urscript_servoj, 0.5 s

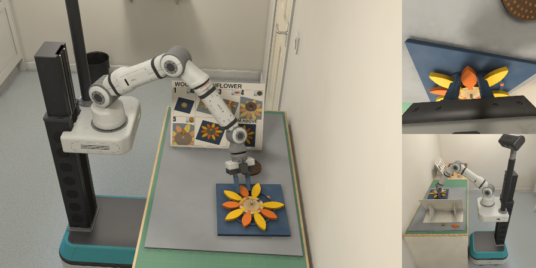R joints 19 52 90 -52 28 -86, 660 -299 42, 17 -45 -88, 93 36 0, 35. Torso joints 518. Base. Camera 550 -1638 1339, -4 79 -61, 100 6 1
servoj([0.3396, 0.9045, 1.5744, -0.9019, 0.4886, -1.5072])
rq_move(174)
set_torso([0.518])
set_base([0.000, 0.000, 0.0000])

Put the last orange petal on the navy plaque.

servoj([0.3388, 0.8769, 1.5807, -0.8674, 0.5010, -1.5320])
rq_move(163)
set_base([0.000, 0.000, 0.0001])
